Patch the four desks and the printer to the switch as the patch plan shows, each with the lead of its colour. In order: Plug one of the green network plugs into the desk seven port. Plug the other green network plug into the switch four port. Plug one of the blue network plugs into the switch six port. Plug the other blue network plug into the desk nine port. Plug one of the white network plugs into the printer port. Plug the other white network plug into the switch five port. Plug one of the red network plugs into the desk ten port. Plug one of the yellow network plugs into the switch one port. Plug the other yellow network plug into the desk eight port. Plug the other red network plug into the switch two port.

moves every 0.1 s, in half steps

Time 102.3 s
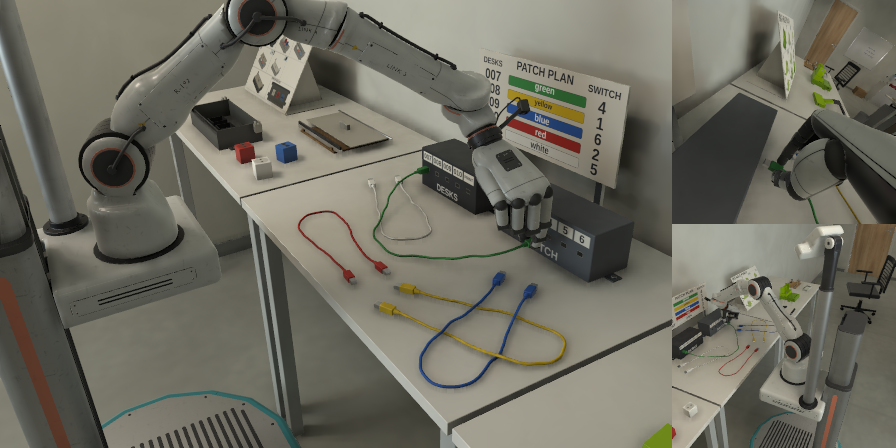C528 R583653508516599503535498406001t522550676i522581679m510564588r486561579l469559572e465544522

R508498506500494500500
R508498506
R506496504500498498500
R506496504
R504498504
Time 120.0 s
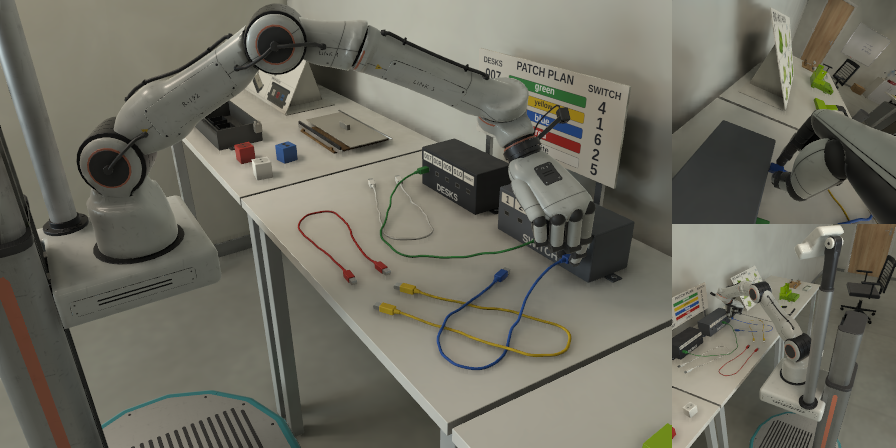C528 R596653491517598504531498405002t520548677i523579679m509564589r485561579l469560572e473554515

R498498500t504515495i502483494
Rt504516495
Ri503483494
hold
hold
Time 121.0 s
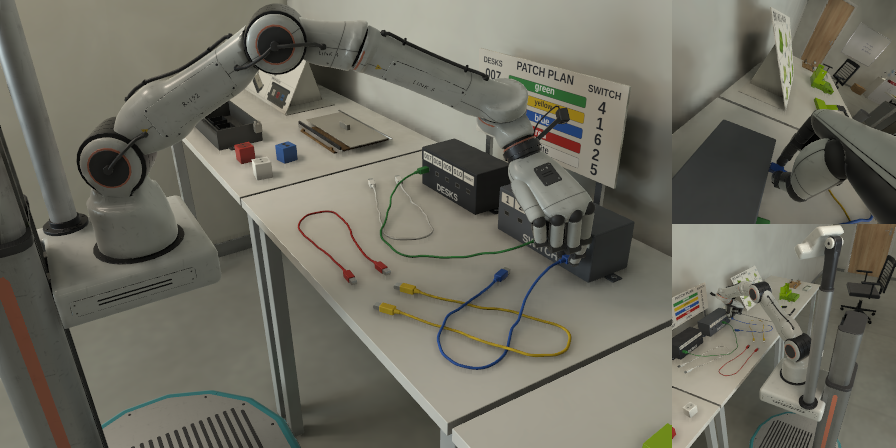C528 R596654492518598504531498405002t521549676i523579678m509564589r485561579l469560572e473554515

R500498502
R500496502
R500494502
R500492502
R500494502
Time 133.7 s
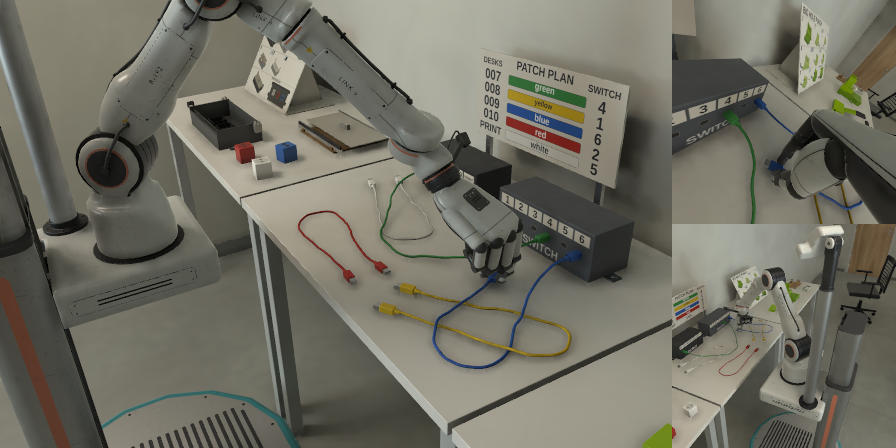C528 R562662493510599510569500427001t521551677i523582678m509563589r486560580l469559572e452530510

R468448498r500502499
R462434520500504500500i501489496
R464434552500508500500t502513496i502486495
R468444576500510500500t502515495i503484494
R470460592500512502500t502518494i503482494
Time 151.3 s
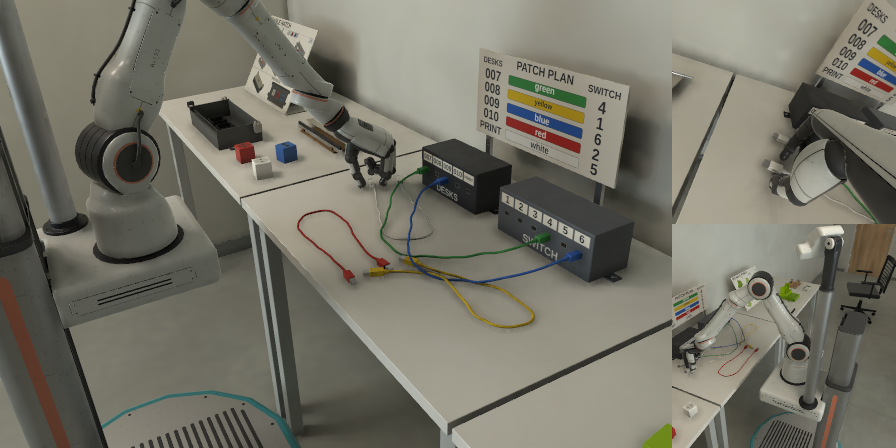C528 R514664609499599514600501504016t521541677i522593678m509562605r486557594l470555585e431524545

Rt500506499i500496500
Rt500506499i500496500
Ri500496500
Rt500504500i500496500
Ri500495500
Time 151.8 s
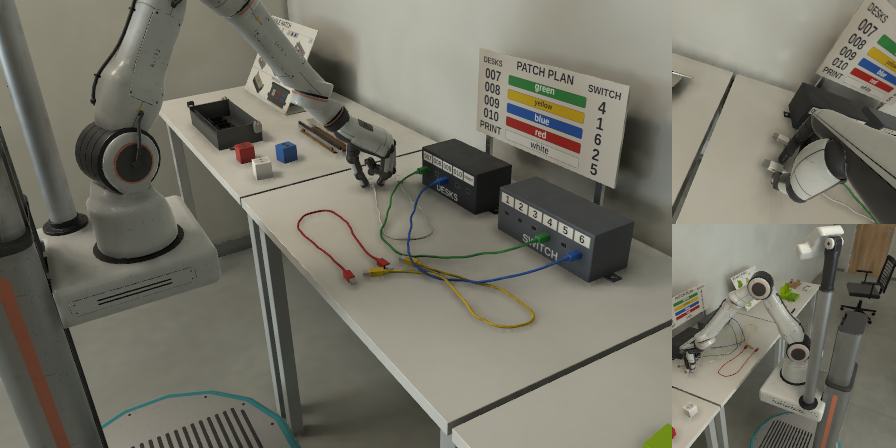C528 R514664609499599514600501504006t522548676i522587678m509562605r486557594l470555585e431524545

Rt499503500i500495500
Rt500504500i501495500
Rt499505500i500497500
Rt500505498i501495498m500500499r500501499
Rt501513495i502487495m500500496r500501497l500501497
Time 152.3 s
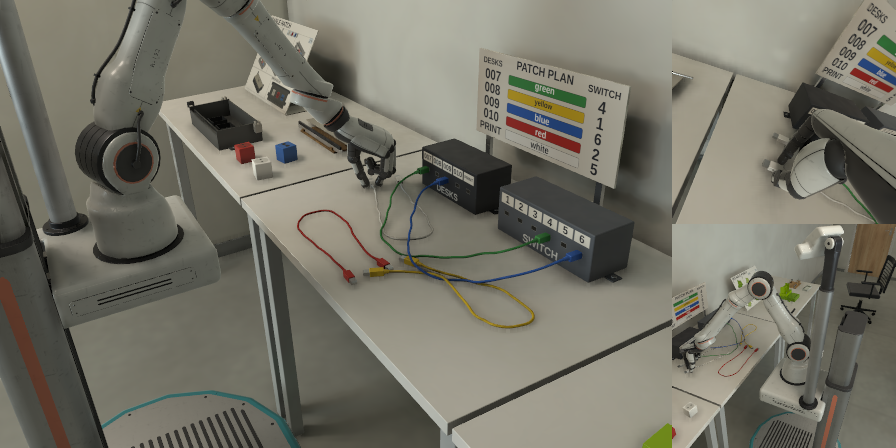C528 R514664609499599514600500504002t521550677i522583679m509562605r486557593l470555585e431524545

Rt502520492i504480492m500499495r500500496l501500496
Rm500500495r500500496l501501496
Rm500500495r500500496l501501496
Rm500500496r500500496l501501496
Rt501512497i501488496m500500496r500501496
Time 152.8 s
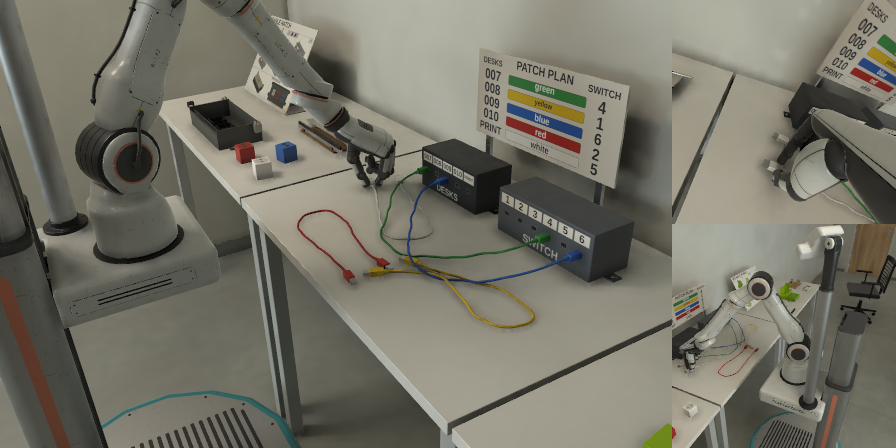C528 R514664609499599514600500504000t522551676i524581678m509562598r486557587l470557579e431524545

Rt501507498i500492497m500500496r499501496l500501497
R500488498m500500496r499501496l500501497
R498472494i501492498m500500496r499501496l500501497
R504452484500504498500m500500496r500501497l500501497
R512438472500512498500
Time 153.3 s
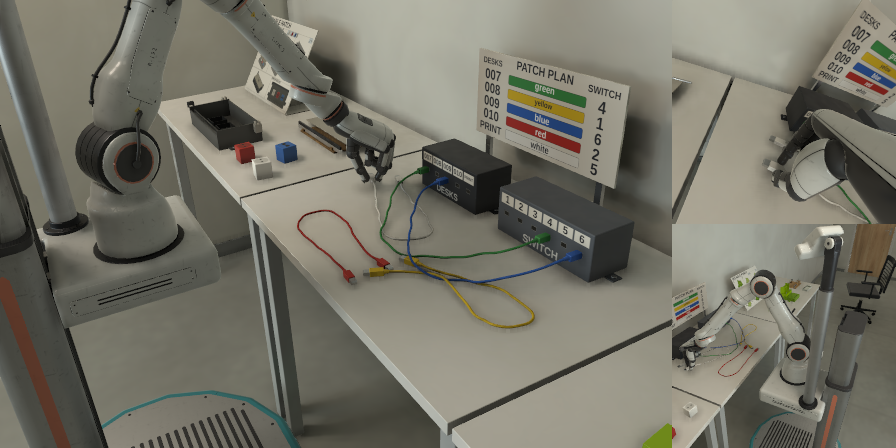C528 R514659608500599514600500503001t522550676i523582678m509563592r486558581l469558574e428522542

R522436462502522500500t501510498i501490497m500501497r500502498l500501498
R528444454502530500500t501512497i502488496
R530458450500534500500t501514496i502486495r499502499
R530468450498536500500t502517494i503484494
R532478450498536502500t502519494i503482493
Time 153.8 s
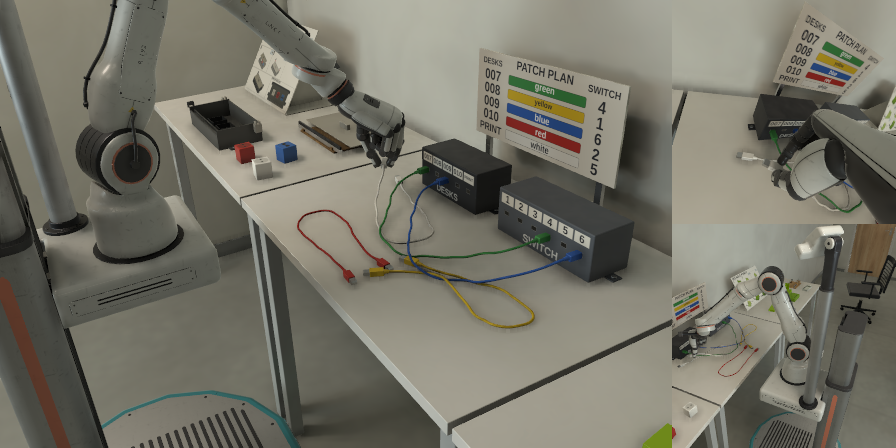C528 R521645597505599515597499476001t522550676i523581678m509564589r486560579l469559572e424519536

R532484450500536502500t502520493i503481493
R532488450498536500500
R532490450498536500500
R534494452498536500500
R534498452498536498500
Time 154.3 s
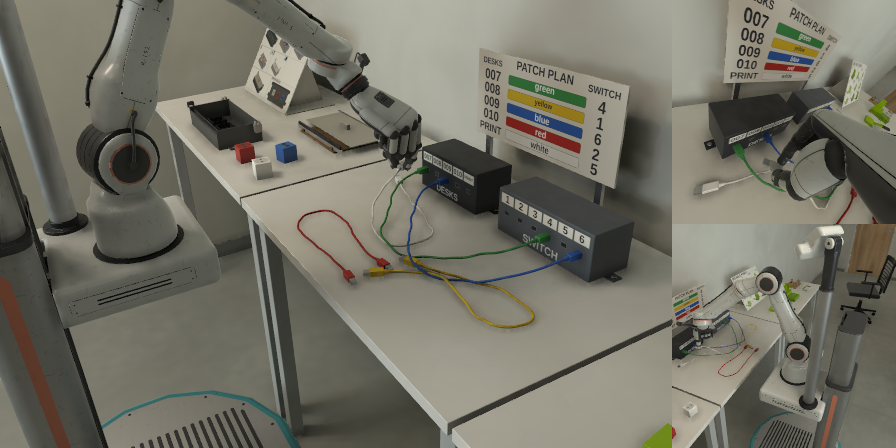C528 R531643584508599513584500445000t522551676i523581678m509564589r485560579l469559572e428520537

R534500454498536498500
R536504452498536498500
R538506454498536498500
R538510456498536498500
R540514458498536498500
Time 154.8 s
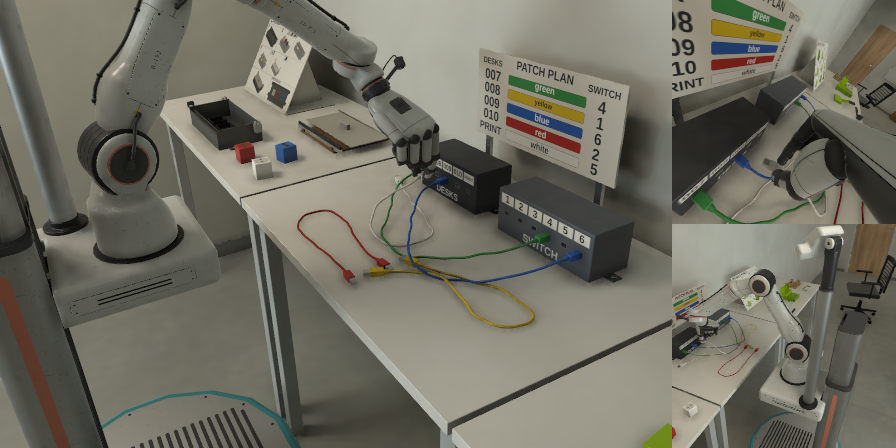C528 R541644571513599508560499420000t522551676i523581678m509564589r485560579l469559572e436525540

R540518462498534496500
R542522466498532496500
R542528472500528498500
R538530484500518500500
R530526496
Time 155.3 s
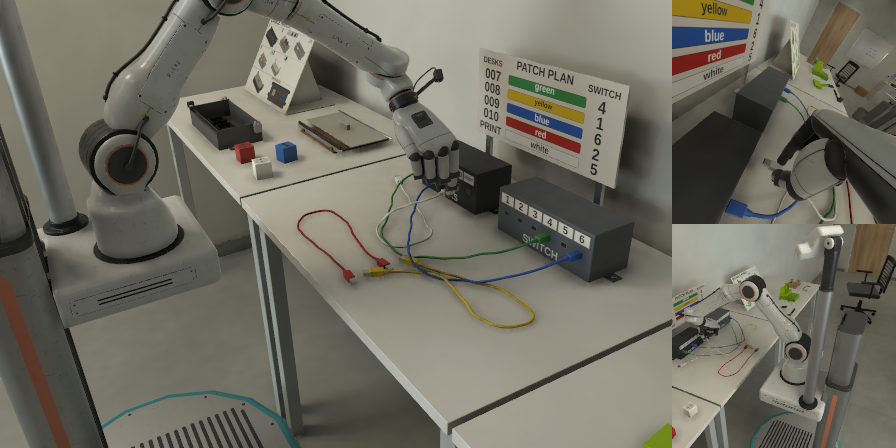C528 R552651563516599504537498407000t522551676i523581678m509564589r485560579l469559572e449535544

R516514502498502498500
R506504500
Rt501515495i502485494r500501499
Rt501509498i502491497m500501499
Rt500507498i501492497
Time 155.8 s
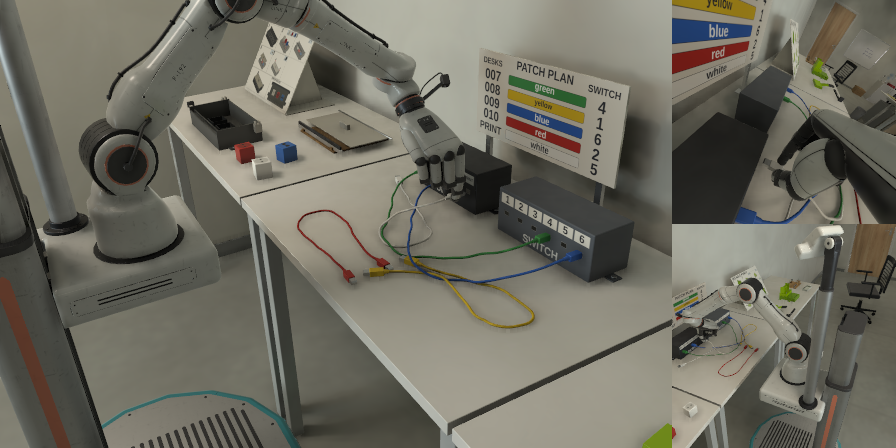C528 R555653563516599503536497407001t522551676i523581678m509564589r486561579l469559572e451538545

hold
hold
R496498500m500499500
hold
hold
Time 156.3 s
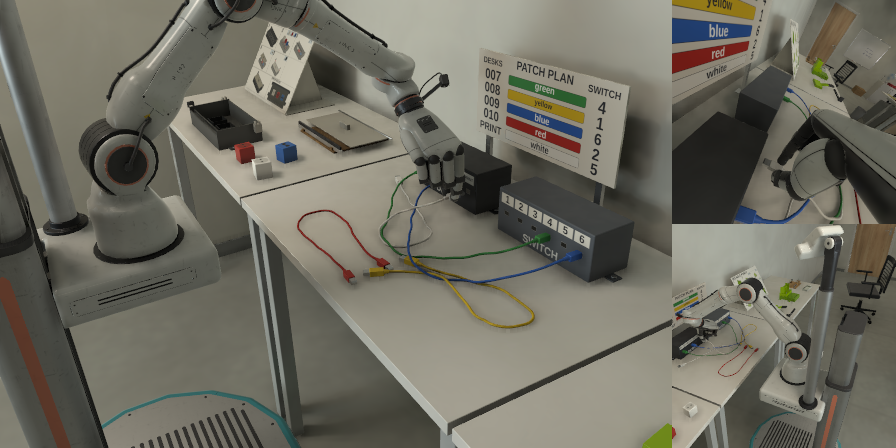C528 R555653564517599503536497407002t522550676i523581678m509564589r486561579l469559572e451538545

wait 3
R500498500
R502498500502496500500
R506498500502494500500
R508496500502494500500
R508498502
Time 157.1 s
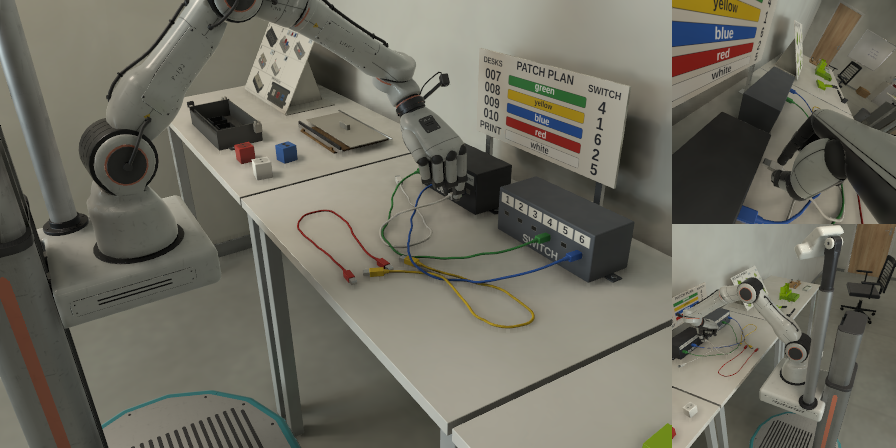C528 R556653564516599505539498408002t522550676i523581678m509564589r486561579l469559572e451537545

R506498500500498500500
R506498500
R506498502
R504498502
R504498502
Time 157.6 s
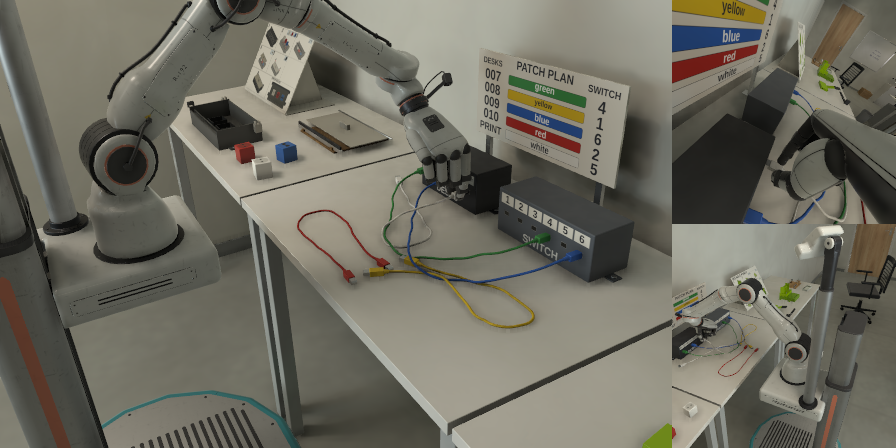C528 R558653565516599505540498408002t522550676i523581678m509564589r486561579l469559572e452539545

R506498502
R506498502
R506498502t501510497i501491497
Rt502512496i502488496
Rt502514496i502486496
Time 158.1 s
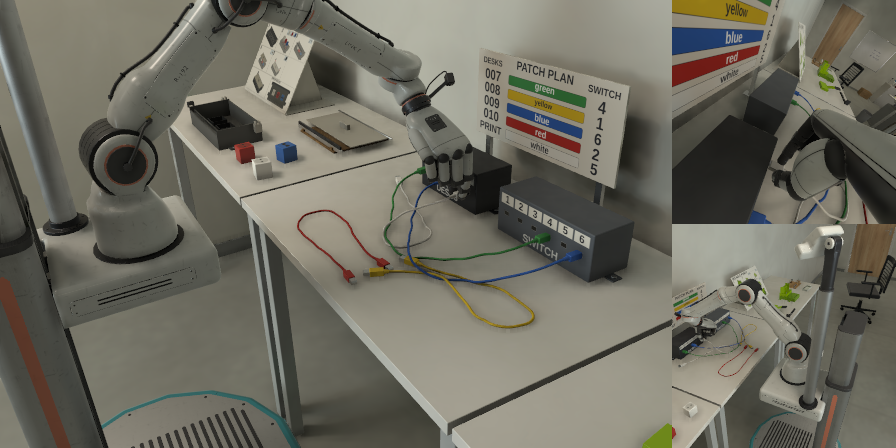C528 R559653565516599505540498408001t521551676i523582678m509564589r486561579l469559572e453540546

Rt503516495i503484495
Rt503518494i503482493
Rt503519494i503480493
R500498500
R498500500
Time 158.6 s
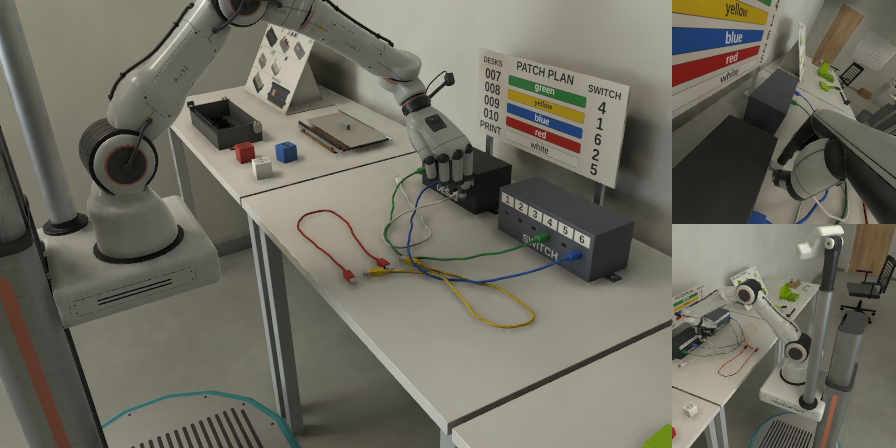C528 R559653565516599505540498408000t521551676i523581678m509564588r486561579l469559572e453540545

Rt504519494
hold
R500496500
R500494500
R500492500
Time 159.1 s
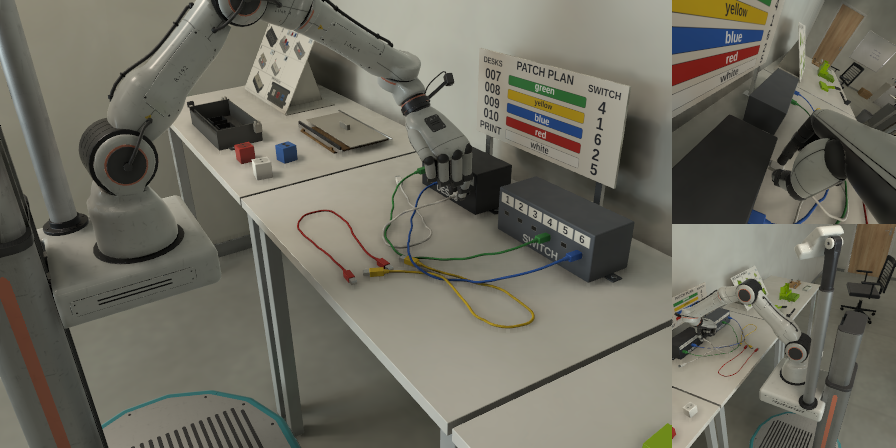C528 R559653565516599505540498408000t522551676i523581678m509564588r486561579l469559572e453539545

hold
hold
R502498500
R502500500
R504500500
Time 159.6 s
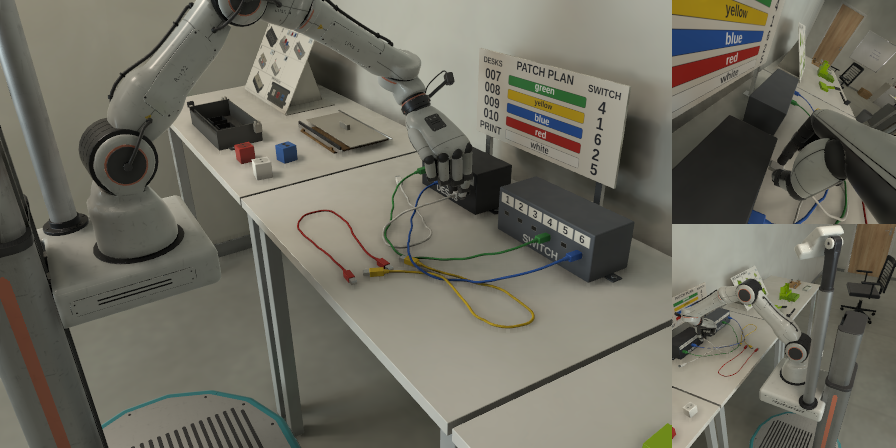C528 R559653566516599505540498408000t522551676i523581678m509564588r486561579l469559572e453539545

hold
hold
R498498502496500496500
R494498502488500494500
R494498504486500492500
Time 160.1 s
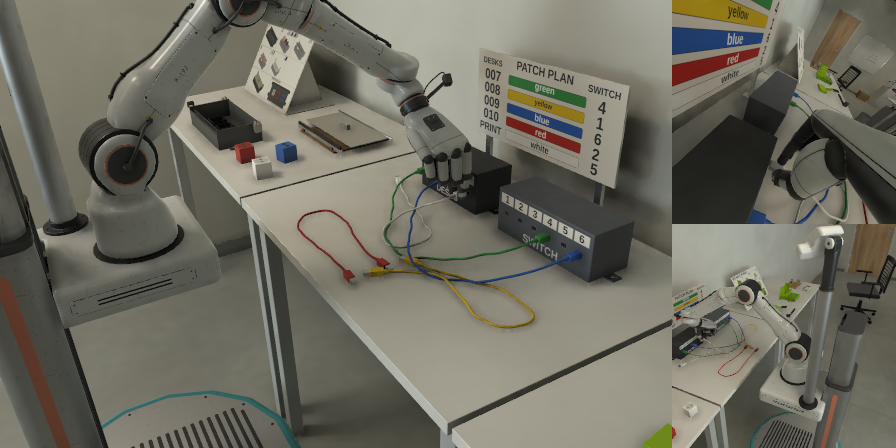C528 R558653565518598501540493409000t522551676i523581678m509564588r486561579l469559572e453540547

R498498504488500492500
R500498500500500498500
R502498496512500506500
R504496492518500510500
R504498492520500510500
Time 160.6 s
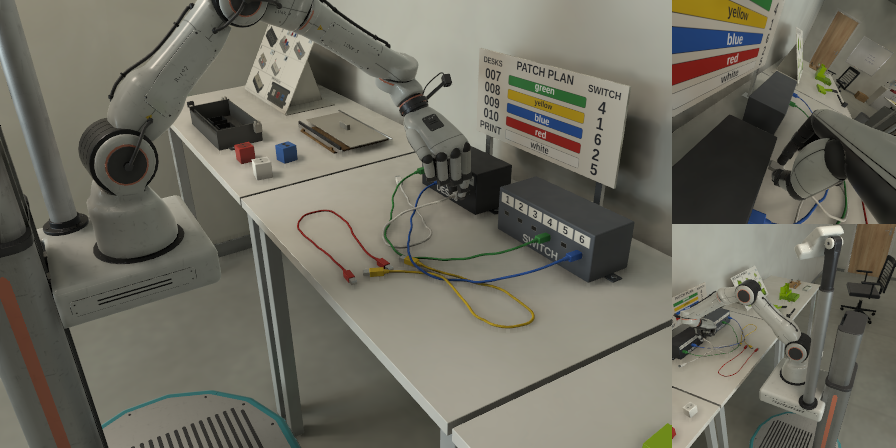C528 R558653565517599503540496408000t522551676i522582678m509564588r486561579l469559572e453540546

R504498494520498510500
R504498494518498508500
R502496498508500502500
R500496502494500496500
R500498506486500494500
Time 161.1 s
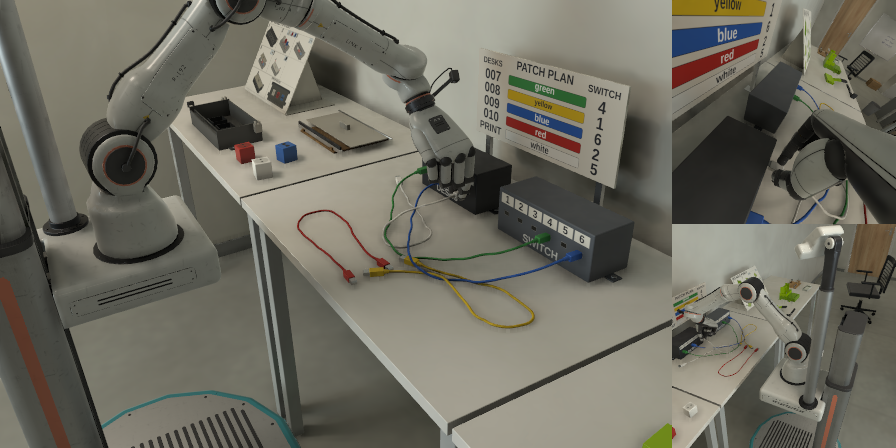C528 R559653565513599511540505409000t522551676i523581678m509564588r486561579l469559572e453538543

R500498506488500492500
R502498504492500494500
hold
hold
R502498502
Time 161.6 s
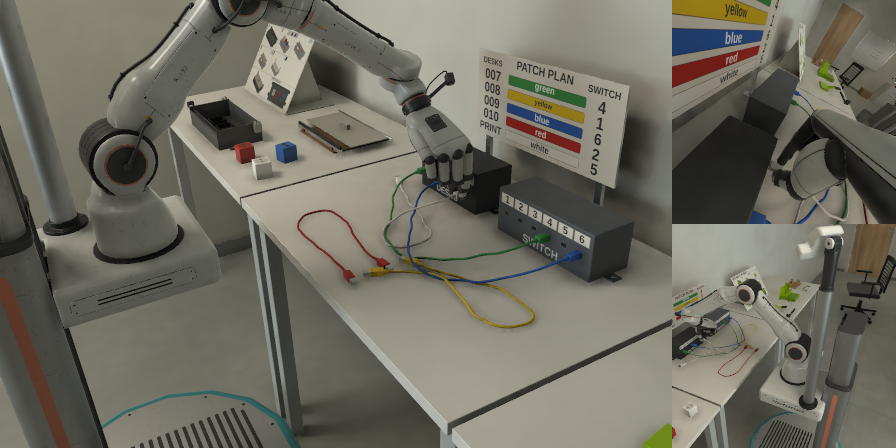C528 R559653565516599505540498408000t521551676i523581678m509564588r486561579l469559572e453539545

hold
hold
R496498498
R492498496
R488498494
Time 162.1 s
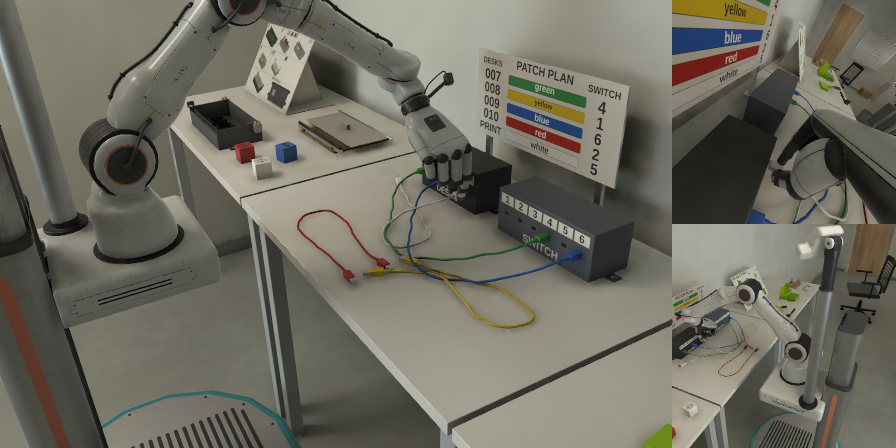C528 R558653565516599505540498408000t522551676i523581678m509564588r486561579l469559572e452539545

R486498492t502513495i502487495
R486498492t502508497i501493497
R488498492
R492498494t501508498
hold
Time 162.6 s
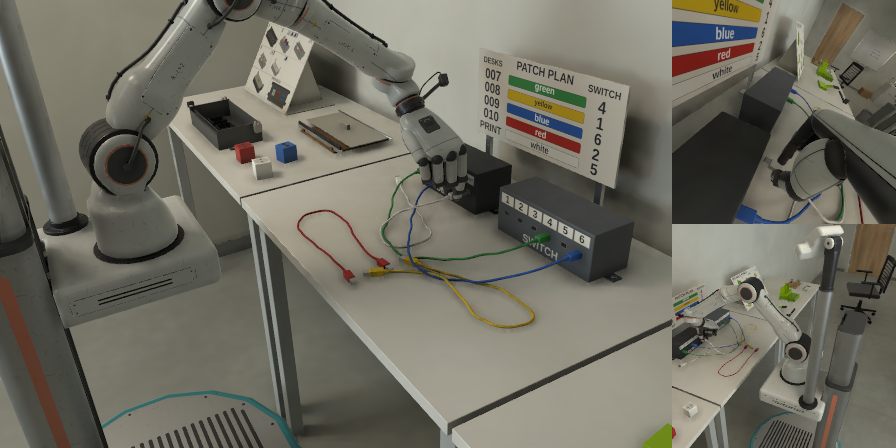C528 R555653564516599505540498408001t523550676i523582678m509564588r486561579l469559572e451537544

hold
hold
hold
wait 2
R500498498500496500500
R502498500500492500500
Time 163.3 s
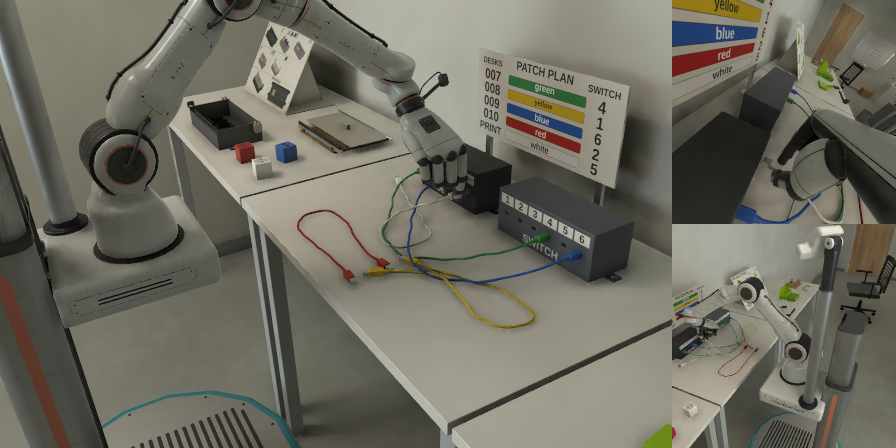C528 R556653564516599505541498409002t523550676i523582678m509564588r486561579l469559572e451537544

R502498500500490500500
R502500500500490500500
R502498500500492500500
R504498500
R506496502
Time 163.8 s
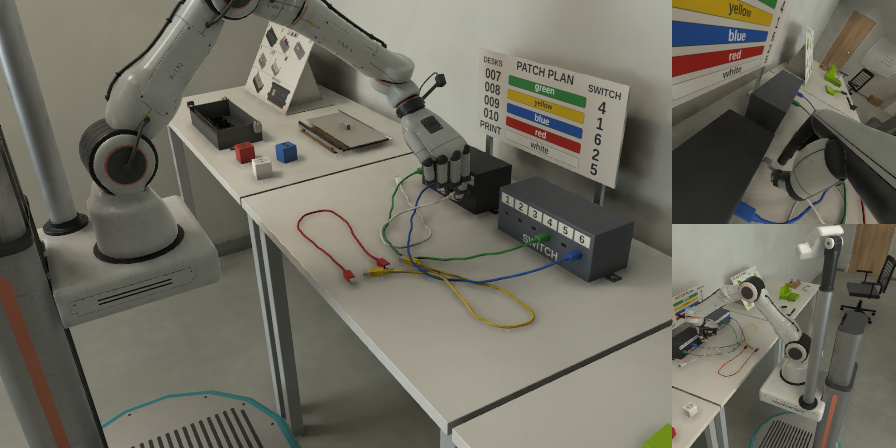C528 R557653564515599506548498412002t523550676i523582678m509564588r486561579l469559572e450536543

R506498502
R506498502
R504500502
R504498502t499508498
R506498504
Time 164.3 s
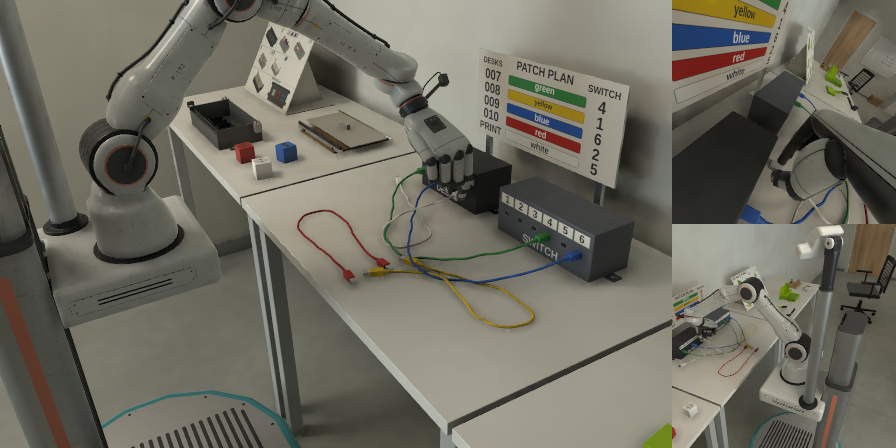C528 R558653565515599506547498412002t523550676i523582678m509564588r486561579l469559572e451537544

R506498502
Rt501510497i502489497
Rt502512496i502487496
Rt503515495i502485495
Rt503516495i503483494
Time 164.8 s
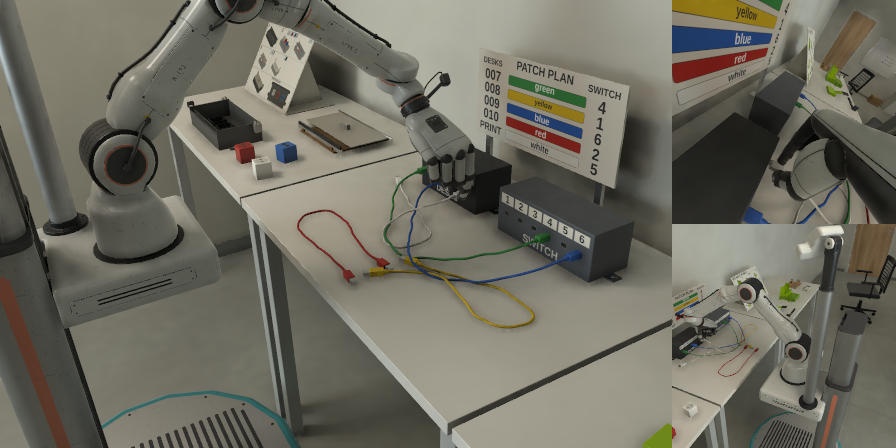C528 R559653565515599506547498412001t521551676i523582678m509564588r486561579l469559572e452538544

Rt503518494i503481493
Rt505525491i505474490m500500501
R500496502t505527490i505473489
R500496502500504500500i505472488
R504498506500510500500t504527490
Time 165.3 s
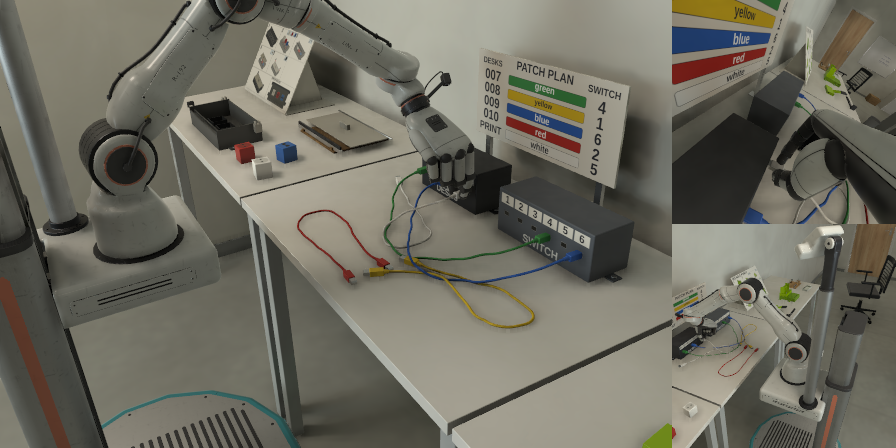C528 R559653565515599505545498411000t522552676i525581678m509564589r486561579l469559572e452538544

R506500508500512500500
R508498508500512498500
R510498508500512498500
R510500510502512500500
R512500512502508500500t507526490i502471487
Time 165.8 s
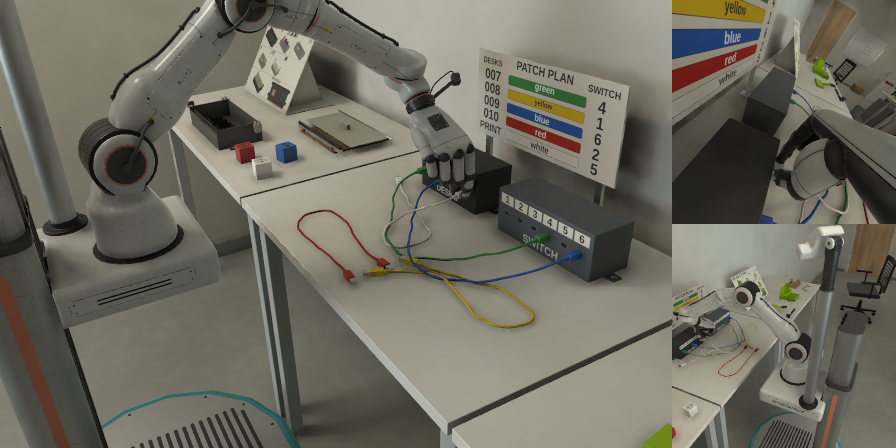C528 R560653566516599503533498406000t519553675i526582678m509564589r486561579l469559572e455543547

R514498512
R514498510t506526490i502471488
hold
hold
R502498502500500498500
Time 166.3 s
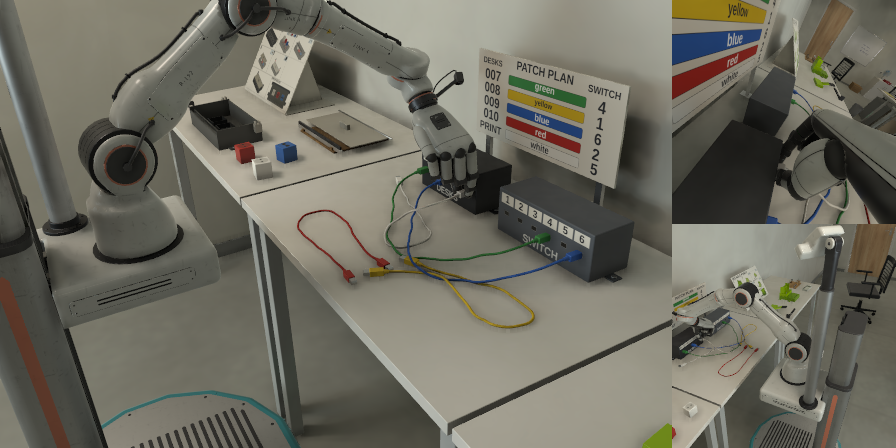C528 R561653567516599503533498405000t518554675i529582679m509564589r486561579l469559572e456544548

R498496500500500500500
R496496500
R496496498
hold
hold
R496496498
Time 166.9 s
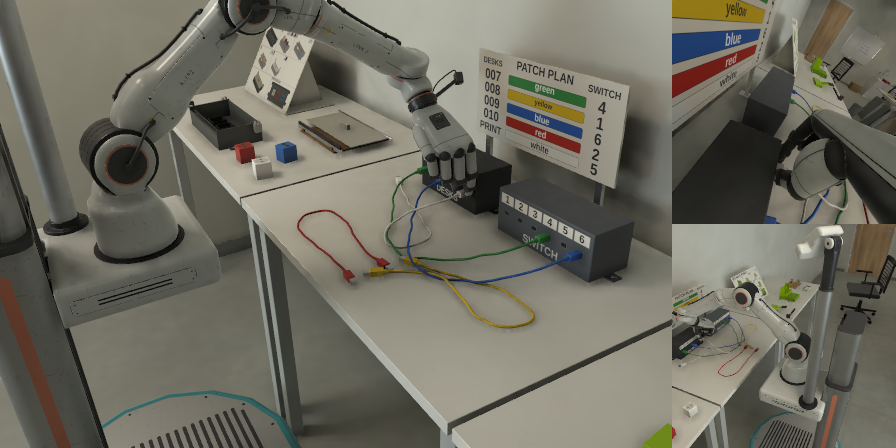C528 R561653567515599503532498405000t520553675i529582679m509564589r486561579l469559572e456544548

R494498498
hold
hold
R496496500t504519493i498476490
R498494502t501507498i498492497
